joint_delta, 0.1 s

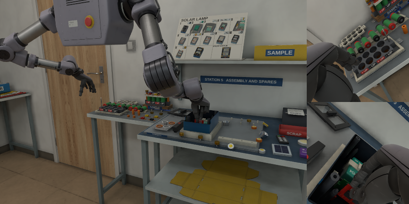R joints -42 27 120 5 -34 22, 284 -364 90, 10 -1 -100, 100 2 10, 0, tips 15 42 124, 21 54 125, 5 54 126, -12 43 56, -28 40 51. L joints -53 51 136 0 -46 51, 275 360 178, 0 0 -100, -100 0 0, 96, tips 15 12 123, 26 -105 124, 5 -106 125, -16 -106 122, -40 -102 103. Torso joints 569. Base. Camera -786 -709 451, 85 47 -23, 48 -88 -3

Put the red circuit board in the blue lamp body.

R497485491485528470500t502521490i499488495m500484490r500500500l500500500 L498503499498502505500t500500500 B500500500
